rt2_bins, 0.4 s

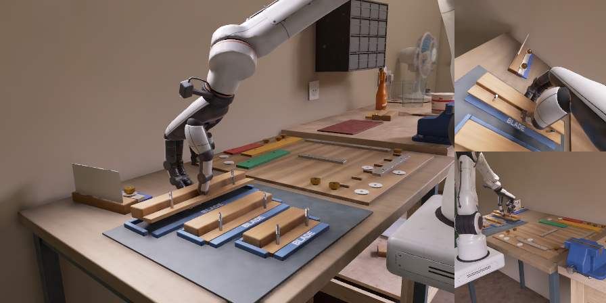R 552 341 56, -9 0 -100, 100 0 -9, 33, tips 22 39 177, 34 93 178, 9 94 178, -15 60 79, -31 60 72. Camera -38 858 317, 67 -71 -24, -73 -68 -4

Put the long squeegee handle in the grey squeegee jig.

0 130 126 123 125 128 126 221 129 128 128 127 127 128 128 127 128 128 128 128 128 128 128
